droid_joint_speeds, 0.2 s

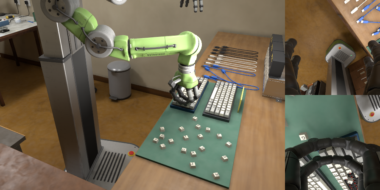R joints -10 -25 57 63 145 114 9, 439 -121 853, 3 4 -100, -81 59 0, 0, tips 18 -7 131, 18 5 130, -18 6 131, -18 -6 131. L joints 39 -5 95 28 107 163 -168, 425 476 1115, 0 0 -100, 56 -83 0, 126, tips 18 74 147, 18 -74 147, -18 -74 147, -18 74 147. Torso joints 802. Base. Camera 429 -938 1378, -17 84 -52, 98 20 0

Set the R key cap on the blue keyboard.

[-0.04, -0.02, 0.05, 0.00, 0.05, 0.01, -0.31, 1.00, 0.000, -0.018, 0.004, 0.000, 0.021, 0.009, 0.000, 0.027, 0.006, 0.000, -0.027, 0.006, 0.00, 0.00, 0.00, 0.00, 0.00, 0.00, 0.00, 0.00, 0.000, 0.000, 0.000, 0.000, 0.000, 0.000, 0.000, 0.000, 0.000, 0.000, 0.000, 0.000, 0.000, 0.000, 0.000, 0.00]
